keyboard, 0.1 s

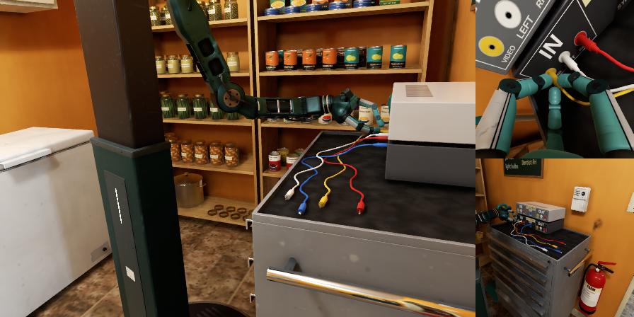R 414 261 1054, 75 49 -44, -52 85 5, 10, tips 0 -13 151, 11 7 151, -12 7 152. Base. Camera 1272, -2 30 95, 100 5 0

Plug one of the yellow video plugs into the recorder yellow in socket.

> a9 r11 s5 l2 z9 thumb 0 -2 1 index 2 1 0 middle -2 1 0
